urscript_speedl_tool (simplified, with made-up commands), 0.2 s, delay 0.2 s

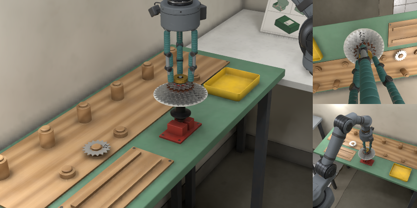R 46 602 1261, 0 100 0, 1 0 -100, 46. Base. Camera 775, -1 48 88, 100 3 0

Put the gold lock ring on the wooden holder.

speedl(in_tool([0.000, 0.000, 0.000, -0.02, 0.03, 0.30]), a=5)
rq_move(188)
set_base([0.000, 0.000, 0.00])
